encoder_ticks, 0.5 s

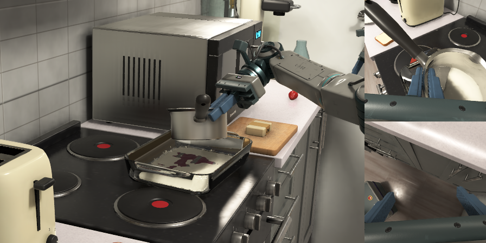R joints 40 10 77 33 -105 128, 719 -251 994, 20 38 -90, 86 -52 -3, 110. L joints -1 67 106 8 -104 -96, 448 724 1080, 2 86 -52, 99 -11 -13, 9. Torso joints 828. Camera -503 1619 1451, 73 -62 -29, -64 -77 4
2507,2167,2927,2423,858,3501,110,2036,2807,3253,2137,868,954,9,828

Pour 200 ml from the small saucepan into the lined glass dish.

2506,2168,2928,2424,858,3501,110,1978,2874,3281,2252,922,1190,0,828
